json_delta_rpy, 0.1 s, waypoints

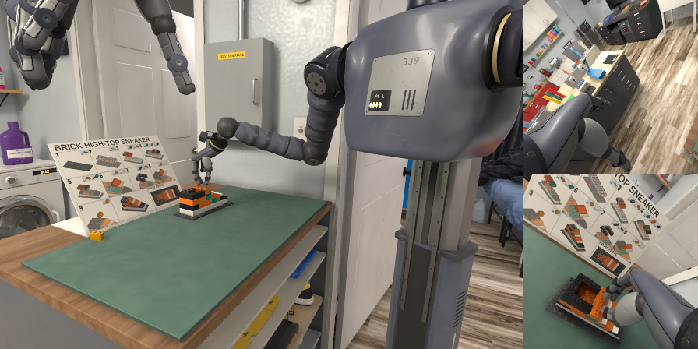R 257 -637 121, 0 0 -100, 43 -90 0, 13, tips 16 31 124, 24 57 125, 6 61 125, -10 40 66, -22 39 59. L 607 53 398, 0 0 -100, -100 0 0, 96, tips 15 12 123, 21 -106 124, 4 -106 125, -13 -107 122, -28 -104 102. Base. Camera 651 352 371, -54 -82 -21, -84 54 2

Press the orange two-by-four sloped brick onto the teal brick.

{"right": {"position": {"x": 0.0, "y": 0.4, "z": -9.9}, "rotation": {"roll": 0.5, "pitch": 0.0, "yaw": 0.0}, "grip": 0.00, "thumb": {"thumb_x": -0.5, "thumb_y": 6.3, "thumb_z": 0.0}, "index": {"index_x": 0.0, "index_y": -6.5, "index_z": 0.1}, "middle": {"middle_x": 0.0, "middle_y": -6.4, "middle_z": 0.0}, "ring": {"ring_x": 0.0, "ring_y": 0.0, "ring_z": -0.5}, "little": {"little_x": 0.3, "little_y": 0.1, "little_z": -0.3}}, "left": {"position": {"x": -0.1, "y": 0.2, "z": -0.1}}, "base": {"forward": -0.2, "left": 0.0, "turn_left": 0.0}}
